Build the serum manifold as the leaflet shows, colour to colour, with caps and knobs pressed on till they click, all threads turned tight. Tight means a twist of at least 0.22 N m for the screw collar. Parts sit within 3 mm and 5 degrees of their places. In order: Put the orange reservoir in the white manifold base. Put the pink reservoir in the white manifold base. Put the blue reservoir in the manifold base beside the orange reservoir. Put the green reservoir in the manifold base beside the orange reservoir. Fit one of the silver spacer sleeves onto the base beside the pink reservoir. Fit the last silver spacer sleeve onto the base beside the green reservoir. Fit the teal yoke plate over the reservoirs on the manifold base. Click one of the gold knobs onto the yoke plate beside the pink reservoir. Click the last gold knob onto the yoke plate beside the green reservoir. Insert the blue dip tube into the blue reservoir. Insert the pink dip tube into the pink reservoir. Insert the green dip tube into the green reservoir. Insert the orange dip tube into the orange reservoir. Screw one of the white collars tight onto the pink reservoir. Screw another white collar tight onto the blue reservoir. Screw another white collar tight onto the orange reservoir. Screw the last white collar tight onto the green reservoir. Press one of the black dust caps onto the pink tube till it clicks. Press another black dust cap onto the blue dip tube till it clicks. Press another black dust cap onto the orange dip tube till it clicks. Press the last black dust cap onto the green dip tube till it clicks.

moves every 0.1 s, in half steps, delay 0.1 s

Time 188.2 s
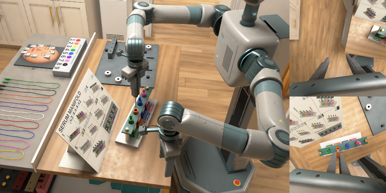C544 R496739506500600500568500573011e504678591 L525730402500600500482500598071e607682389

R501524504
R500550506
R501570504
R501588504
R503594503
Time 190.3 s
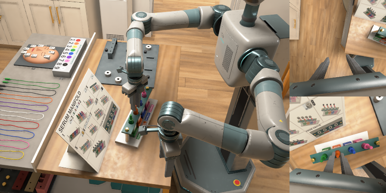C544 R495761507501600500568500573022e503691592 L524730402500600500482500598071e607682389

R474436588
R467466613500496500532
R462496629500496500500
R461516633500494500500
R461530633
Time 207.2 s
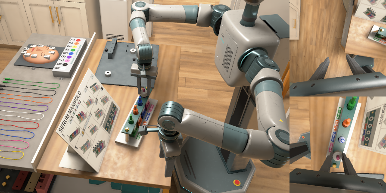C544 R506767537500600500404500529037e502693622 L525730402500600500482500598071e607681389

R503502503500644500490
R501502503500648500500
R501502503500648500500e500506500
R501502503500648500500
R501502503500650500500
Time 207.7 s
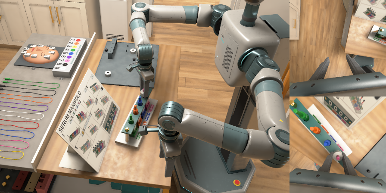C544 R506767537500600500461500592037e502694622 L525730402500600500482500598071e607681389

R501502503500650500500
R501502503499650502500e500506500
R501502503499650502500
R501502503499648502500
R501502503500648500500
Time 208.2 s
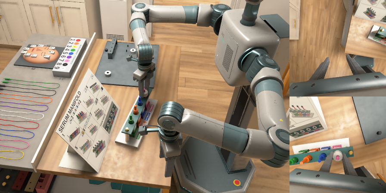C544 R506767537500600500566500575037e502695622 L525730402500600500482500598071e607681389

R501502503500648500500e500504500
R501502503500650500500 Le493506502
R501502503502650501500
R501502503502650501500
R501502503502650501500
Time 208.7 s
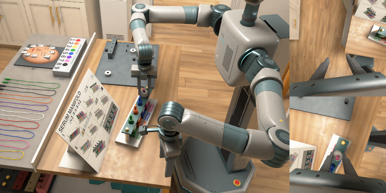C544 R506767537500600500599500483037e502696623 L525730402500600500482500598071e607681389

R501502503502650501500e499502496
R501502503502648501500
R501502503500648500500
R503502503500648500500
R503502503500650500500
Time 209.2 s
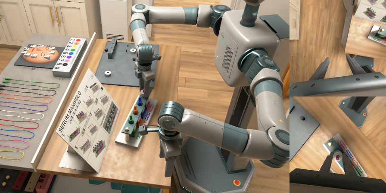C544 R506767537500600500537500407037e502697622 L525730402500600500482500598071e607682389

R503502503500650500500
R501502503501650498500
R501502503501648498500
R503502503501648498500
R503502503500642500500e500504494
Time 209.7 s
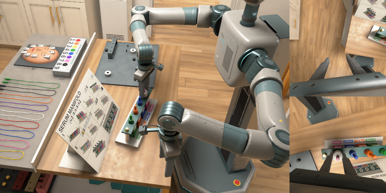C544 R506767537500600500440500420037e502699623 L525730402500600500482500598071e607682389

R503502503500604500500
R503502503501560498500
hold
hold
hold
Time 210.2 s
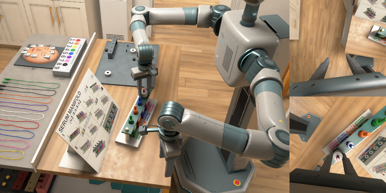C544 R506767537500600500407500464037e502699622 L525730402500600500482500598071e607682389

hold
R501498503500500500500
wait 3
R503500503500482500510
R503500503500460500500
R504500501500422500500
R502498501500390500500
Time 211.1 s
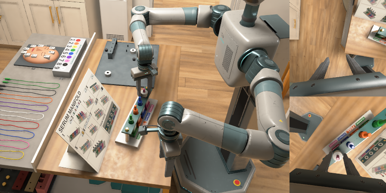C544 R506767537500600500410500457047e502699622 L524730402500600500482500598071e607682389

R502496501500368500500
R501496503500356500500
R501498503500352500500
R501498503500352500500e499492502
R501498503500352500500
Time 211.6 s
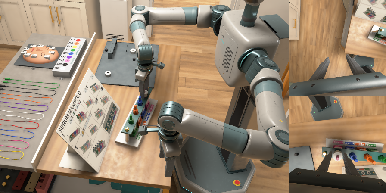C544 R506767537500600500472500404047e502698622 L525730402500600500482500598071e607682389

R501498503500352500500
R501498503498350499500
R501498503498350499500
R501498503498350499500
R501498503500352500500e499494496
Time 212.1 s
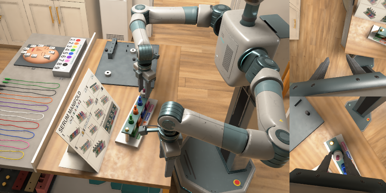C544 R506767537500600500567500426047e502697622 L525730402500600500482500598071e607681389

R501498503500352500500
R502498501500352500500
R503498503500352500500
R503500503498350499500
R503500503498350499500e499490502
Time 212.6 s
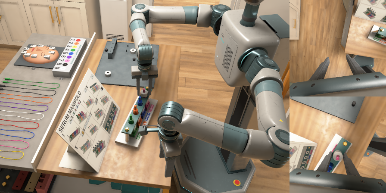C544 R506767537500600500598500518047e502696622 L525730402500600500482500598071e607681389

R501500503500350500500
R501498503500352500500
R502496501500352500500
R501498503500352500500
R501498503500350500500
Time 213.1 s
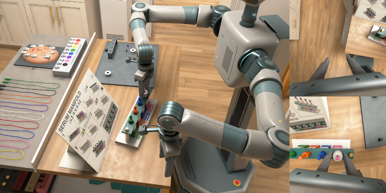C544 R506767537500600500536500593047e502694622 L525730402500600500482500598071e606682389

R501498503500350500500
R501498503500352500500
R503498503500352500500e500496494
R503498503500352500500
R501498503500350500500
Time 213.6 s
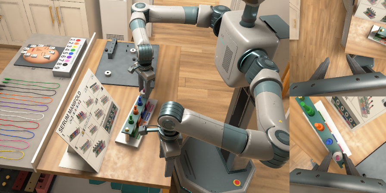C544 R506767537500600500439500580047e502694622 L524730402500600500482500598071e606682389

R501500503500358500500
R501500503500396500500
R501498503500440500500
hold
hold
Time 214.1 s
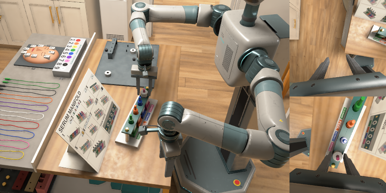C544 R506767537500600500400500508047e502694622 L525730402500600500482500598071e607682389

hold
hold
R501500503500518500460
R501500503500540500460
R501500503500578500463e499500496
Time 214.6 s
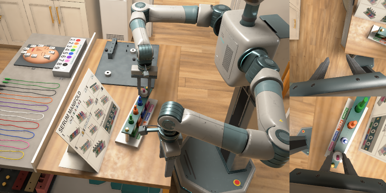C544 R506767537500600501400500506037e502694622 L525730402500600500482500598071e607681389

R501500503500610500500
R501502503500634500500
R501502503500644500500
R501502503499648502500
R501502503499648502500
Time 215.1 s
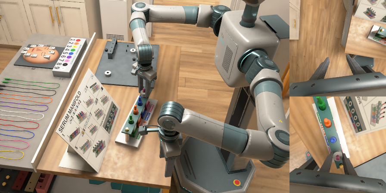C544 R506767537501600500436500577037e502694622 L525730402500600500482500598071e606682389

R501502503499648502500
R501502503500648500500e500506500
R501502503500650500500
R501502503500650500500
R501502503500650500500
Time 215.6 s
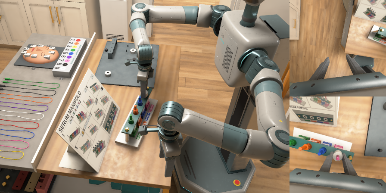C544 R506767537501600500531500595037e502695622 L525730402500600500482500598071e606682389

R501502503500648500500
R501502503500648500500e500504500
R501502503502648501500
R501502503502650501500
R501502503502650501500
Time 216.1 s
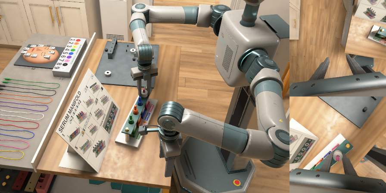C544 R506768537500600500597500524037e502696622 L525730402500600500482500598071e607682389

R501502504500650500500
R503502505500650500500
R503502505500650500500
R503502503502648501500
R503502503502648501500e499506496
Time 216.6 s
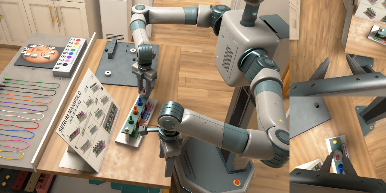C544 R506768537500600499570500429037e502698623 L525730402500600500482500598071e607682389

R503502503502648501500
R503502503500650500500
R503502503501650498500
R503502503501650498500
R503502503501648498500e500506494
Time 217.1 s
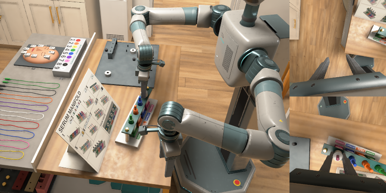C544 R506768537500600500477500403037e502699622 L525730402500600500482500598071e607682389

R503502503500648500500
R503502503500642500500
R503502503500604500500
hold
hold
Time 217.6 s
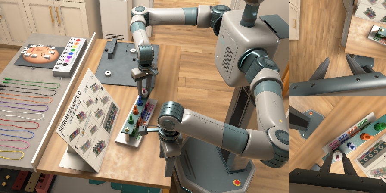C544 R506768537499600500411500454037e502700622 L525730402500600500482500598071e607682389

R501502503500508500500
hold
hold
hold
R501498503
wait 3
